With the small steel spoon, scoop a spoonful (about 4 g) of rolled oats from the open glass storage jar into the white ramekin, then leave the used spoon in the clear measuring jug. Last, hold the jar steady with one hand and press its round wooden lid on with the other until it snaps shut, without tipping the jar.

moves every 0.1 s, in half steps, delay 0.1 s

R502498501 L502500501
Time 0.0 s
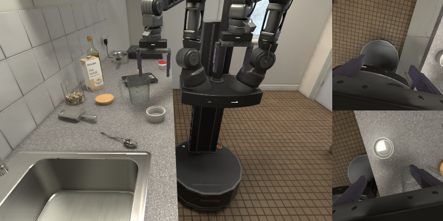C532 R487576448500600500400500502110e537496515 L566567437500600500400500502110e629495494

R492500504499504502500 L506500496
R476500509501512504500 L510498489497502501500
R451502515500524506500 L518498477494502500500
R425504521501536511500 L529500463489502501500
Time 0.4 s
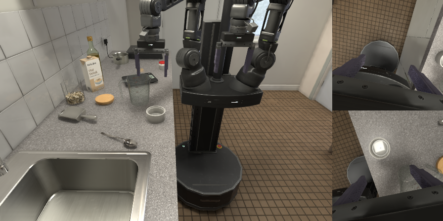C532 R481576450498600500401498511110e537495513 L568567434500600498400500503110e630495493

R406506527499544515500 L535500453487504500500
R392506531499550516500e485496463 L539498448487506500500
R385506533496554518500 L542498444487506500500
R385508533496554520500 L543498443487506502500
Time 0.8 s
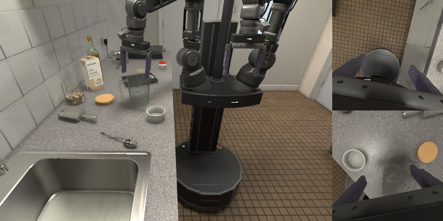C532 R458578456487599502412488547110e532495506 L576567423499599489400500507110e634495492

R385508533493554521500 L543498443485506501500
R385508533491554520500 L542498444485504501500
R385510533489554520500 L542498444485504501500
R385512533489552521500 L542500444485506501500
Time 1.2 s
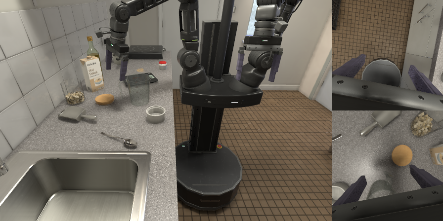C532 R430581464474596504445481581110e522495500 L586567408497597477401500511110e639496491

R386512531487552521500 L540498444485506501500
R386512531484552522500 L542498444487504502500
R386516531484550522500 L542496444487504502500
R389520530482550521500 L542496444485506501500
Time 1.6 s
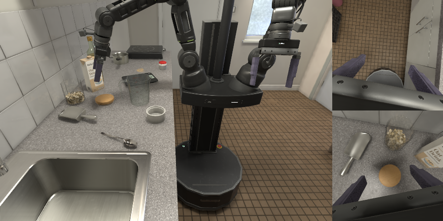C532 R404585471462592507483486598110e507498498 L595567396495594467401500515110e643496490

R396522528480548523500 L539498446485506501500
R405526525482544521500 L537498451487504502500
R426524519486534516500 L530498462491504501500
R452518511489522513500 L521498475493502502500
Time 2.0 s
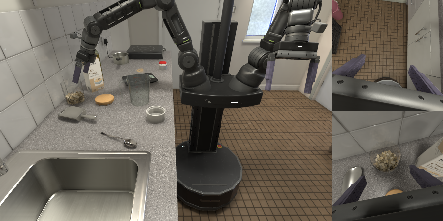C532 R385590476453588509514497599110e493504499 L602567386492591460402500519110e644497489

R475508506493512508500 L513498487
hold
R500498500
hold
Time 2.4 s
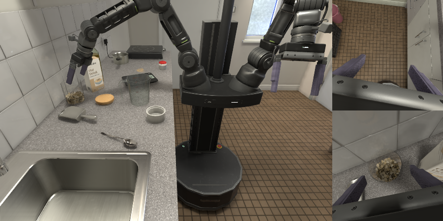C532 R383591476451587509517500598110e491505499 L603566385492591459402500519110e644497489

hold
hold
hold
R506496502 L503498503
hold
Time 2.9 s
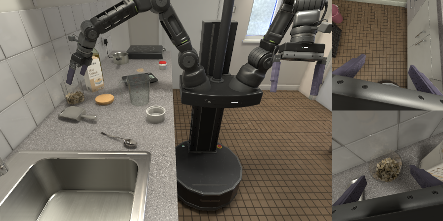C532 R383591476451587509517500599110e492505499 L603566385492591459402500519110e645497489

hold
L504500501
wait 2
R497502501
R491510501
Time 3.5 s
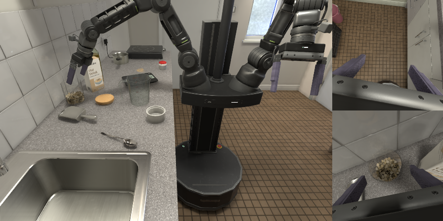C532 R383592476451587509517500599110e491505499 L603566385492591459402500519110e645497489

R483522501
R478530501
R476534502e468522508
R477538505
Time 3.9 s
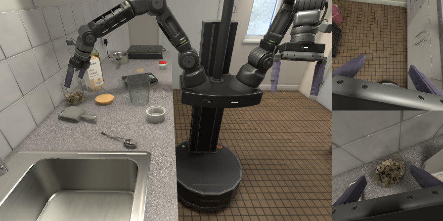C532 R378598476451587509517500599110e485509500 L603566385492591459402500519110e645497489

R477538507
R480538504
R482534504
R484530505
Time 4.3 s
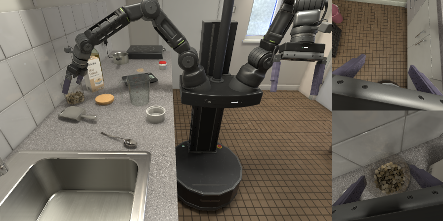C532 R373607477451587509517500599110e479514500 L603566385492591459402500519110e645497489

R488522504
R492512504
hold
R502498501
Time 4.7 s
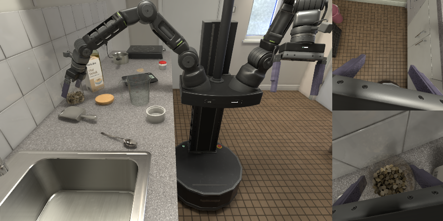C532 R371610477451587509517500599110e476517500 L603566385492591459402500519110e645497489

hold
hold
R502498501500500500475
hold
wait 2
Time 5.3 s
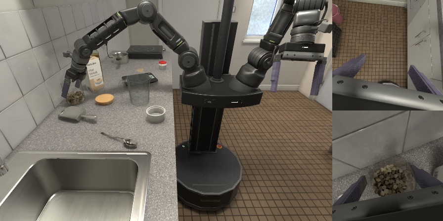C532 R371610477451587509517500599099e476517500 L603566385492591459402500519110e645497489

hold
hold
R501496503
R504488501
R504478499
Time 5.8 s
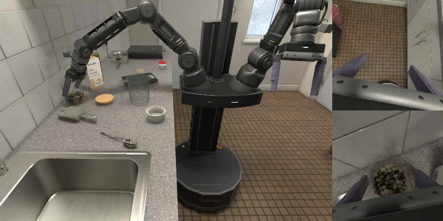C532 R371610477451587509517500599098e476516500 L603566385492591459402500519110e645497489

R513458494
R527444488499502502500
R551438475
R570444462500502500500
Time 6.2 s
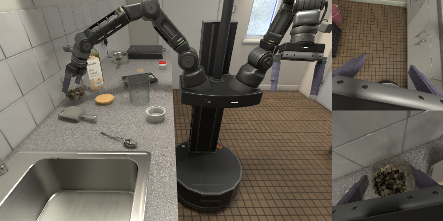C532 R377600474451587509518500598098e483510499 L603566385492591459402500519110e645497489

R584456450
R594470445500504500500
R600480443500504500500
R602486442
